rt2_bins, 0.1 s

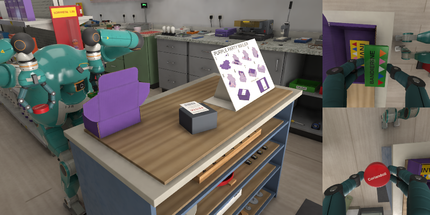R 432 -302 162, 0 -1 -100, 12 99 -1, 51, tips 0 -34 145, 12 34 146, -12 35 147. L 464 -54 152, 0 0 -100, -99 12 0, 44, tips 0 29 145, 12 -32 146, -12 -31 147. Base. Camera 1350 -628 513, -62 68 -41, 75 66 -5

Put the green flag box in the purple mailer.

0 143 127 128 128 128 128 182 128 128 128 128 128 128 128 128 128 142 127 122 128 128 128 195 128 128 128 128 128 128 128 128 128 128 128 128
